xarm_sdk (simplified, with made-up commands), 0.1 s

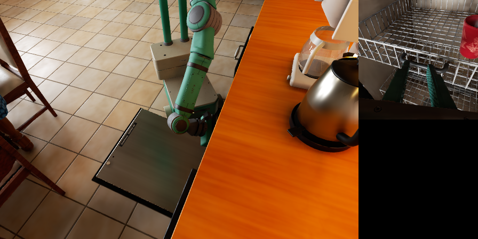R 720 -10 73, 19 86 -47, 93 -31 -19, 34. Camera 1195 -331 878, -62 11 -78, 25 96 -7
arm.set_servo_cartesian([719.7, -9.6, 72.5, -158.2, -59.7, 52.6])
arm.set_gripper_position(227)

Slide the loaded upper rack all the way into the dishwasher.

arm.set_servo_cartesian([722.7, -6.3, 72.4, -158.2, -59.8, 52.5])
arm.set_gripper_position(229)
